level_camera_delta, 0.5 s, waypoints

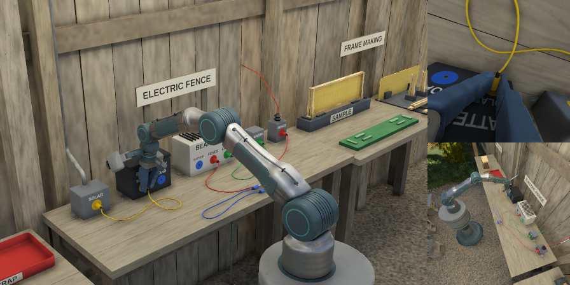R -269 1061 1974, -15 98 10, -73 -4 -68, 11. Base. Camera 1111, 0 40 92, 100 0 0

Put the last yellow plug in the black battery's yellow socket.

R500503501502499504515 B500500500
